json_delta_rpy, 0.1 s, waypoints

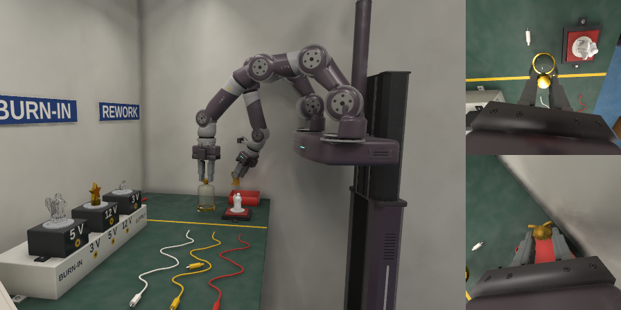R 352 -277 117, 39 -34 -86, -66 -75 0, 34. L 486 -24 153, 1 0 -100, -92 40 -1, 26. Camera 425 1134 393, -3 -99 -13, -100 3 1

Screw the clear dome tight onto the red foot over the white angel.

{"right": {"position": {"x": 0.2, "y": 0.0, "z": 0.9}, "rotation": {"roll": -0.3, "pitch": -0.2, "yaw": 0.4}, "grip": 0.31}, "left": {"position": {"x": -0.5, "y": 0.6, "z": 27.1}, "rotation": {"roll": 0.0, "pitch": 0.0, "yaw": 8.5}, "grip": 0.17}}
